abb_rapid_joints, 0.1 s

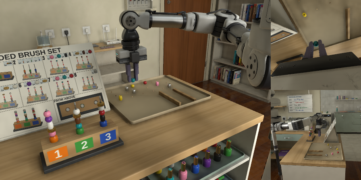R joints 36 98 -83 108 99 -96 80, 691 142 138, 1 -3 -100, -13 -99 2, 18. Torso joints 651. Base. Camera -18 516 426, 81 -44 -39, -49 -87 -3
MoveAbsJ [36.4,98.1,-82.6,107.8,99.1,-95.7,79.7], vmax, fine, tool0;
g_MoveTo 17.7;
Set_torso [651.2];
Set_base [0.0,0.0,0.0];

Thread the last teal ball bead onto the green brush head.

MoveAbsJ [31.0,99.8,-80.7,108.9,101.7,-96.8,86.6], vmax, fine, tool0;
g_MoveTo 12.6;
Set_base [-0.1,0.1,0.0];
